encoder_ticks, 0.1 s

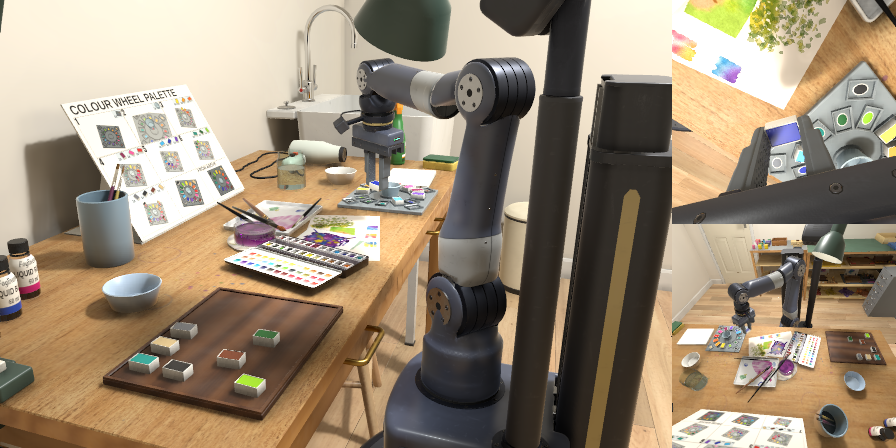R joints 42 0 86 -4 90 -103, 292 -227 83, 2 -11 -99, 88 -48 7, 29. Torso joints 128. Base. Camera -57 970 402, 33 -89 -32, -94 -35 -1
2522,2044,3023,2003,3070,876,29,128,0,0,2048

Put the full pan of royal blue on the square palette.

2619,2073,3005,2002,3045,783,20,128,0,0,2048
